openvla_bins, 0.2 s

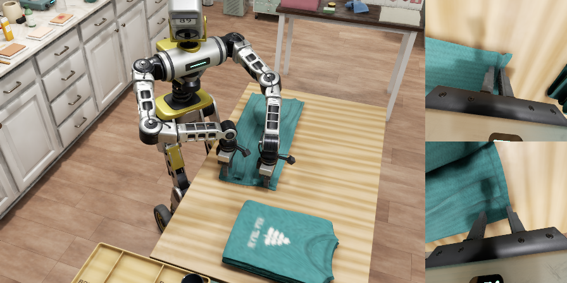R 62 114 1739, 2 75 66, -35 62 -70, 42. L 219 167 1709, 1 77 64, -36 60 -71, 10. Base. Camera 2048, -1 -77 -64

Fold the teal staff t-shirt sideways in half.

126 135 127 135 129 126 131 128 128 128 128 128 128 20 128 128 128
